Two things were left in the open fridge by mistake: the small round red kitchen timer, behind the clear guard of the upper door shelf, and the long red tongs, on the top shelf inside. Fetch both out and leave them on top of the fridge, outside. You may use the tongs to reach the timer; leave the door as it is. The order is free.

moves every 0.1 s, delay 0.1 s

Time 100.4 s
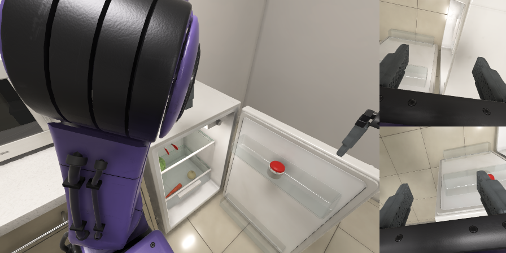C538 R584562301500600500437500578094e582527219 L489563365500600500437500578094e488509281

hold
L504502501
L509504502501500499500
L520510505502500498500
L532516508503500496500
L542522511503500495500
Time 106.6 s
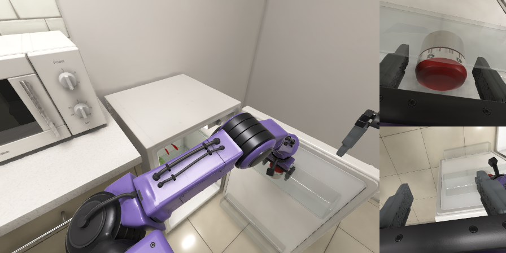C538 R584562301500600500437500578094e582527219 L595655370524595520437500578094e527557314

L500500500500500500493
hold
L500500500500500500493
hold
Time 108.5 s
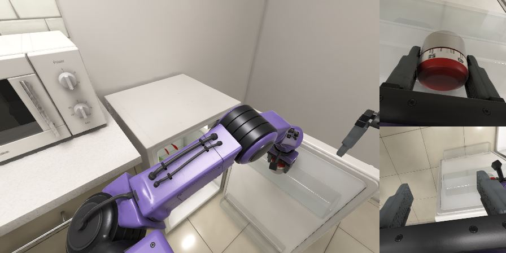C538 R584562301500600500437500578094e582527219 L595644370524595520437500578064e525552313

L500473500
L500484500
L500492500
L500497500
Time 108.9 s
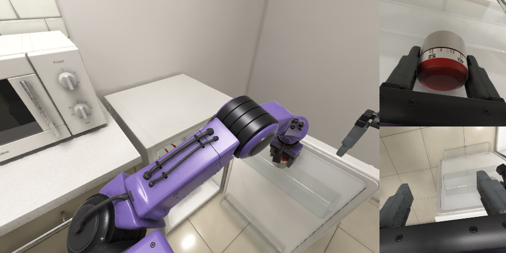C538 R584562301500600500437500578094e582527219 L595636370524595520437500578064e523547312

hold
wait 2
L498494500e500497498
L496488501e498493496
L493476503e494486495
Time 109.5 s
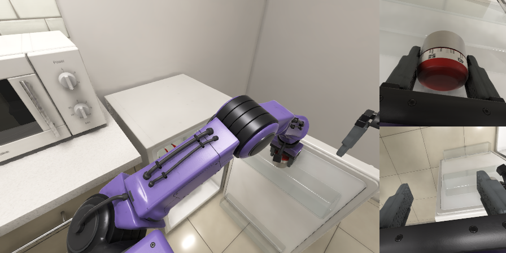C538 R584562301500600500437500578094e582527219 L595636370524595520437500578064e523546311

L489466505
L484459508500498500500
L478456511
L474456514500497500500
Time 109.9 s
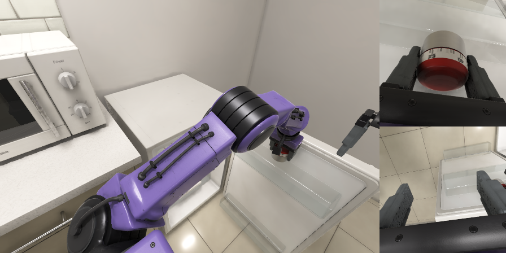C538 R584562301500600500437500578094e582527219 L592626372525595520437500578064e520540310

L471457517500496500500
L468458518500495500500
L467458519500495501500
L465461520500495501500
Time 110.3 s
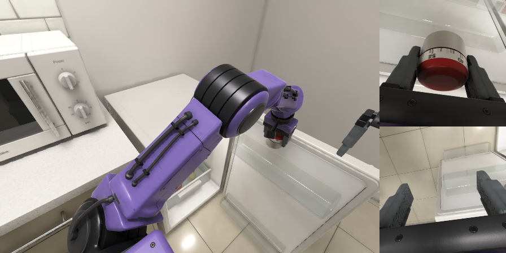C538 R584562301500600500437500578094e582527219 L583612377524595521434500575064e513531309

L464465522500495501500
L461471525500495500500
L460476527500494500500
L458482529500494500500
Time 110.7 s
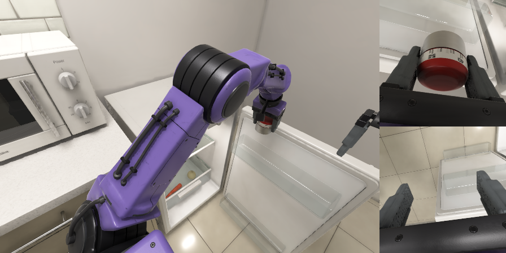C538 R584562301500600500437500578094e582527219 L571600384522595523430499571064e506525310

L456486530500493500500
L455489533500493500500
L454492534500493500500e484497513
L454493535500493500500
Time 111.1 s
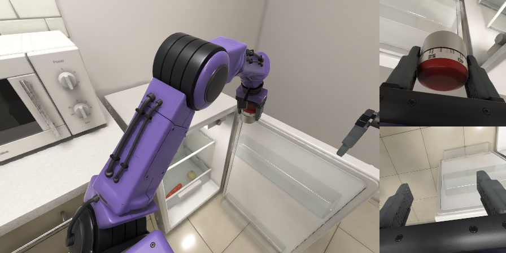C538 R584562301500600500437500578094e582527219 L557594394521595524424500566064e499522314

L456494534500493500500
L457494534500493500500
L457496534500493501500
L458499534500493501500
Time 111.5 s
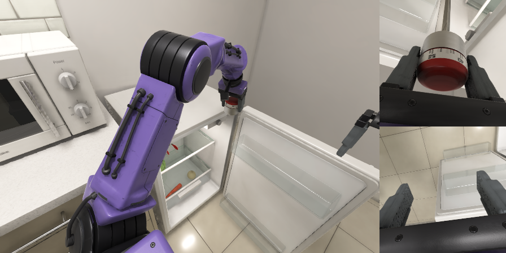C538 R584562301500600500437500578094e582527219 L542592405519595525419500559064e493522319

L460501534501493500500
L463504533501494500500
L464506533501494500500
L464508532500494500500
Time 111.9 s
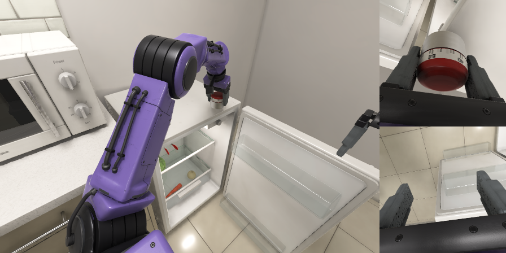C538 R584562301500600500437500578094e582527219 L528593417517595527415500553064e488525325

L464508533500494500500
L466508530500495500500
L470507527501496500500
L478505520501497500500
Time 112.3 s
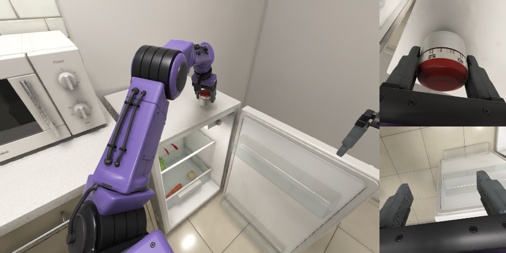C538 R584562301500600500437500578094e582527219 L516596428515595527412500547064e484530333

L485503513501498500504
L492501506
hold
hold
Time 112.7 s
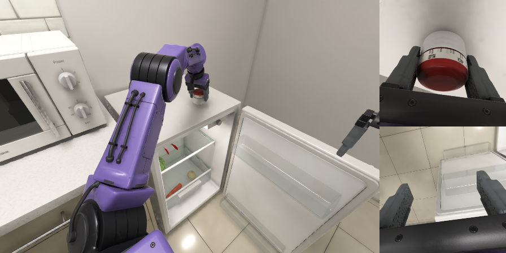C538 R584562301500600500437500578094e582527219 L510598433514595528411500545064e482534337

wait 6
L500498499
hold
hold
L500504500
L500509500
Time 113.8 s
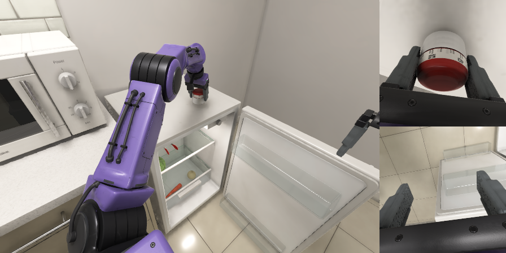C538 R584562301500600500437500578094e582527219 L510597433514595528411500545064e482534337

L500514500
L500515499
L500513499
L500511499
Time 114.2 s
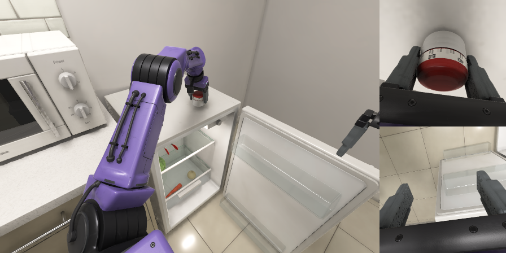C538 R584562301500600500437500578094e582527219 L510601433514595528411500545064e482534337

L500508499
L500507499
hold
hold
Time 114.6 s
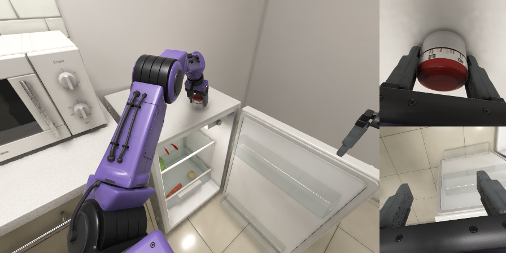C538 R584562301500600500437500578094e582527219 L510605433514595529411500545064e482535338

hold
L500502500499500500530
hold
hold
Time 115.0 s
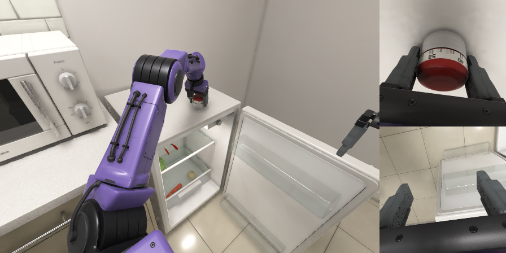C538 R584562301500600500437500578094e582527219 L510605433514595529411499545078e482535338

hold
hold
L500495499
L499490498
L498480497
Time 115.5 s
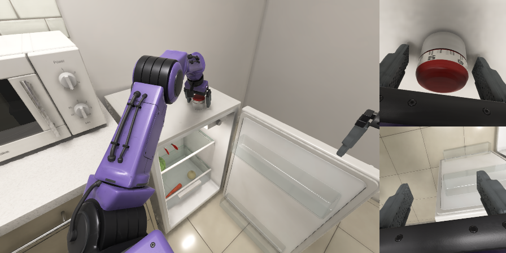C538 R584562301500600500437500578094e582527219 L510605433514595528411500545094e482535338

L497472495
L497465494
L498463493
L498467494
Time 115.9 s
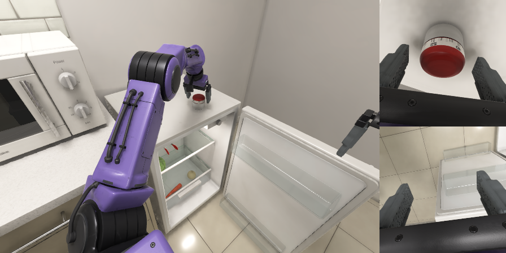C538 R584562301500600500437500578094e582527219 L509597432514595528411500545094e481532336

L499474496
L499484498
hold
hold
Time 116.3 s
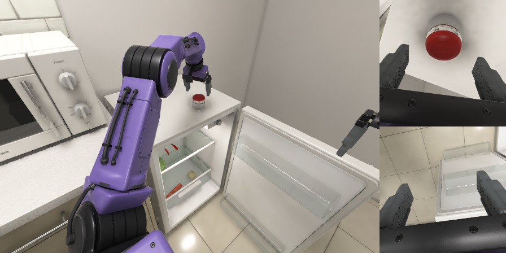C538 R584562301500600500437500578094e582527219 L508587431514595528411500545094e480529334

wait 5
L500501500
hold
hold
hold
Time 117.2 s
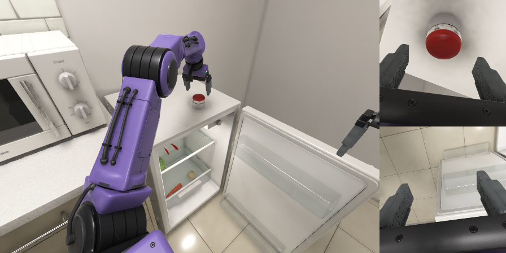C538 R584562301500600500437500578094e582527219 L508587430514595528411500545094e480529334

hold
Le494499501
Le484500504
Le475502507
Le470505508
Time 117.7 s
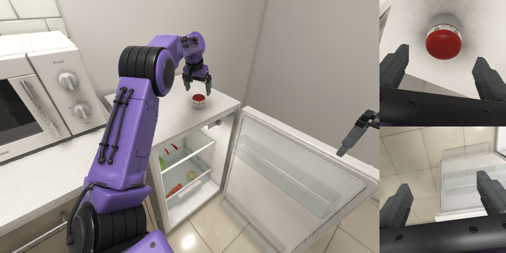C538 R584563301500600500437500578094e582527219 L508588430514595528411500545094e478530334

Le470507510
Le471510510
Le472512511
Le474516512
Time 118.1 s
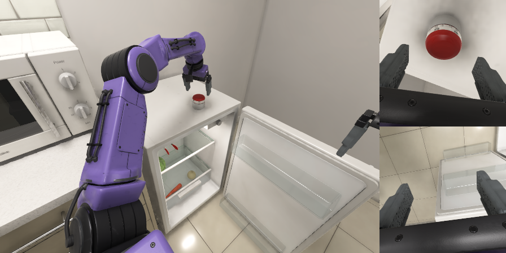C538 R584562301500600500437500578094e582527219 L508588430514595528411500545094e469531338

Le475518512
L500499497501498500500
L501499493502495500500e484502500
L504498485503491499500
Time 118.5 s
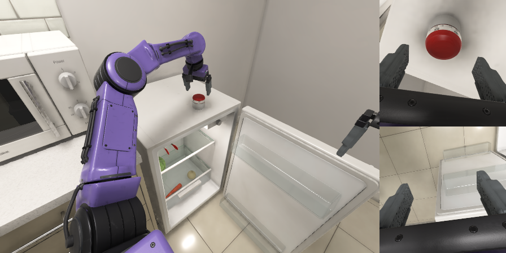C538 R584562301500600500437500578094e582527219 L508587430513595528410500544094e460536341

L506497476505486498500
L507497469506483498500
L508497465507480498500
L509499463506479499500
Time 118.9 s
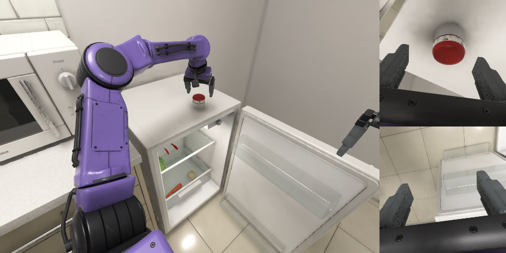C538 R584562301500600500437500578094e582527219 L510587422510593536404499529094e456531336

L509501462506479499500
L507506459506479500500
L506510457507479500500e520471462
L504514455507478500500e525473461
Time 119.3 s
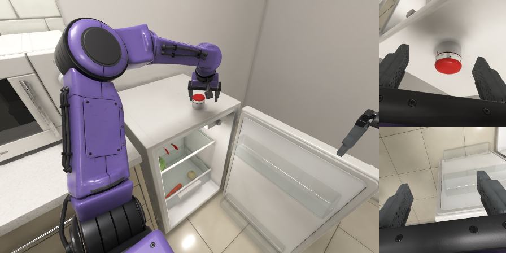C538 R584562301500600500437500578094e582527219 L513587410501590545400499505094e458520325

L502516454507478500500
L501518456506479501500
L500520459506479501500
L499523467506479502500
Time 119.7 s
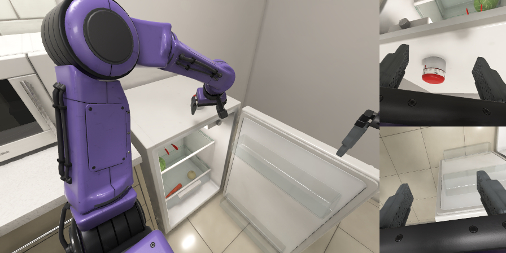C538 R584563301500600500437500578094e582527219 L514593395489585551402499480094e468511311

L497528476507479502500
L495532485507479503500e552508484
L494536492508479504500e553515492
L493536497507481504500
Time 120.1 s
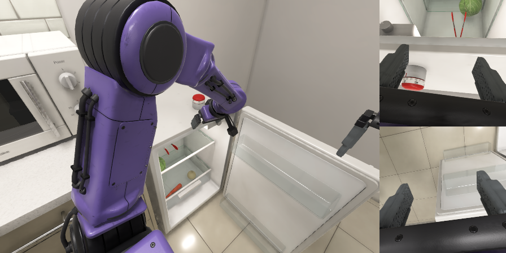C538 R584563301500600500437500578094e582527219 L513602387474581553410499456094e484510302

L493533499507483504500
L494526500505487503500
L496519499504490502500
L498511499
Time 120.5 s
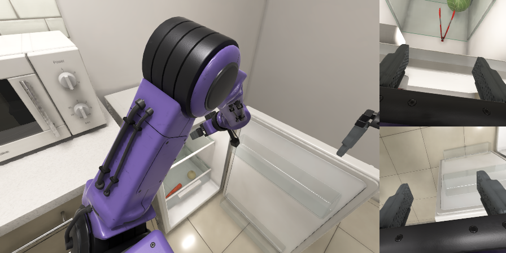C538 R584562301500600500437500578094e582527219 L511613386460575552420499440094e500517301

L499506499
hold
hold
hold
hold
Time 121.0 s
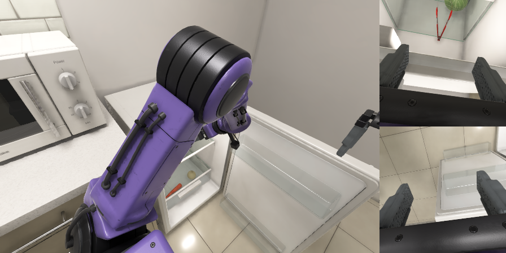C538 R584562301500600500437500578094e582527219 L511615386458574552422500437094e503519302

R500503500e500503500 L500502500e500503500
R500507500e500507500 L500507500e500508500
R500513500e500514500 L500513500e500514500
R500519500e500519500 L500519500e500520500
R500524500e500524500 L500524500e501524500
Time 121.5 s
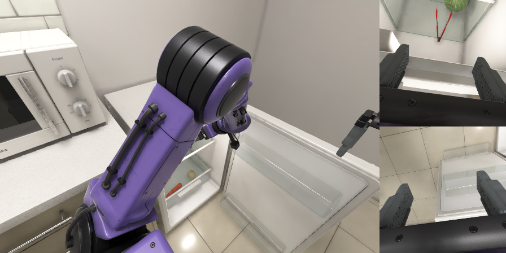C538 R584563301500600500437500578094e582526219 L511615386458574552422500437094e503518302

R500529500e502527499 L500529500e502528501
R500532499e503528499 L500532500e503530501
R500532500e502529499 L500532500e503530501
R500529500e501528499 L500529500e501529500
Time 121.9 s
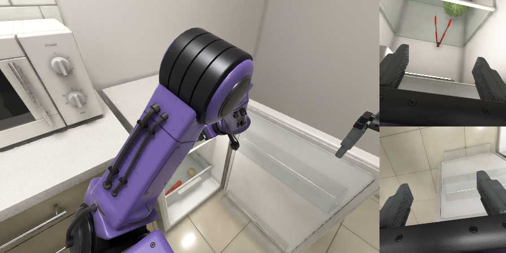C538 R584564301500600500437500578094e582526219 L511616386458574552422500437094e504519302

R500527500e500527500 L500527500e500527500
R500527500e500527500 L500526500e500527500
R500528500e500527500 L500527500e500527500
R500527500e500527500 L500526500e500527500
